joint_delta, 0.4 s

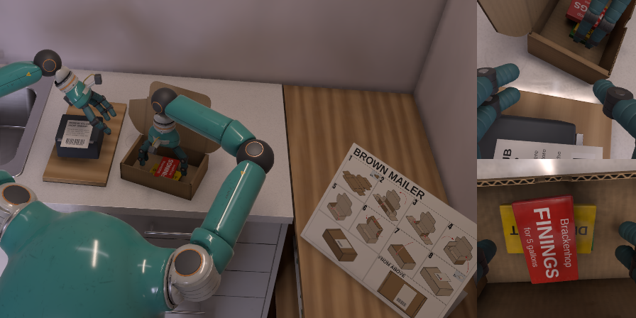R joints 131 39 -80 89 108 -91 -14, 485 21 962, -1 0 -100, -2 100 0, 107, tips 0 -63 146, 12 61 146, -12 61 147. L joints 103 94 -55 107 -49 69 -114, 497 203 1048, 15 -64 -76, -90 -40 16, 64, tips 0 41 146, 12 -40 147, -12 -40 147. Torso joints 381. Base. Camera -697 -504 2246, 70 18 -69, 34 -94 9

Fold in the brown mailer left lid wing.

R497501500504497503502501t500500500i500500500m500500500 L413464545385620540149501t500500500i500500500m500500500 B500500500
